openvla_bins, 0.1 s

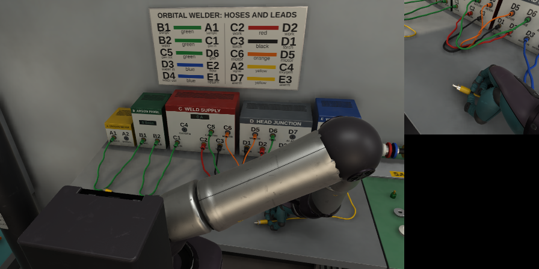R 201 273 999, -36 82 44, -14 -52 84, 0, tips 18 36 105, 19 56 107, 6 43 74, -10 40 66, -21 39 59. Base. Camera 761, -5 -85 -53

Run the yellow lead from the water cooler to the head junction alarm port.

128 127 128 128 128 128 0 128 128 128 128 128 128 128 128 128 128 128 127 128 128 128 128 128 128
